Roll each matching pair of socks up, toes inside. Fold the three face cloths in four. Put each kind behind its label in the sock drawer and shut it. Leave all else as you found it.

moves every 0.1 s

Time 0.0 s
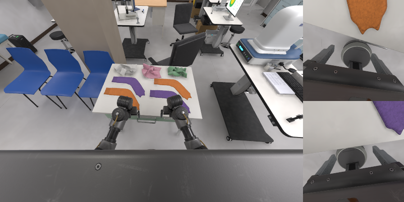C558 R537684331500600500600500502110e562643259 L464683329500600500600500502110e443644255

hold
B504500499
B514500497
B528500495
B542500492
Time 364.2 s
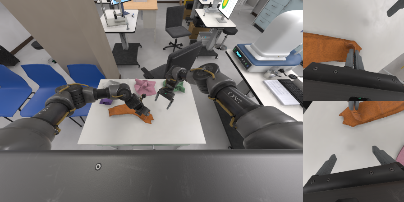C558 R522678355468586461422499563108e563580330 L496678333538592505575472439004e412597316

hold
hold
L500500499
hold
L500501499
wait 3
L502500498501500503500
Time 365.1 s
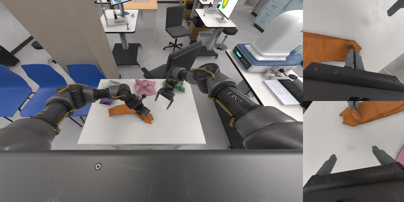C558 R522678355468586461422499563108e563580330 L496678333538592505575472439004e412597316

L504501497502500506500
L507503495504501509500
L506505495504501512500
L507506495505501514500
L506506496505500514500
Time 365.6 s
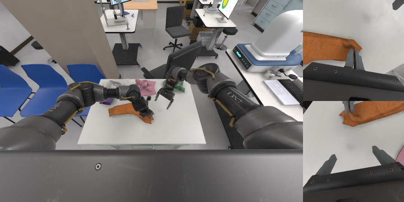C558 R522678355468586461422499563108e563580330 L499680330521597510577490437004e423596320

L505508496504500513500
L504510497503500512500
L504512497501500511500
L504512497500500510523
L504506496
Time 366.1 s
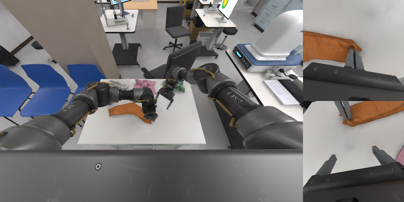C558 R522678355468586461422499563108e563580330 L501686329502599513578506437009e441597321

L505500496500500503540e513497501
L505497495500500501536e509494503
L504498496e507493503
L502502498e504495502
L500505500e503496502
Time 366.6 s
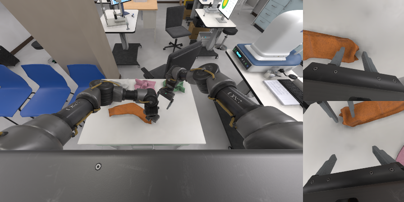C558 R522678355468586461422499563108e563580330 L503686327501599513578507437052e446595322

Le501498501
hold
L500500500
hold
hold
L500501500
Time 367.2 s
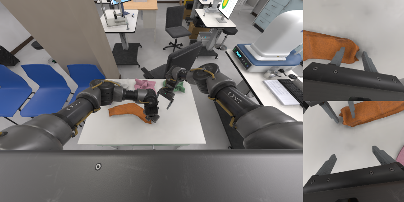C558 R522678355468586461422499563108e563580330 L503686327501599513578507437052e446595322

L500503500
L500505500
L500505500
L500505500
L500505500
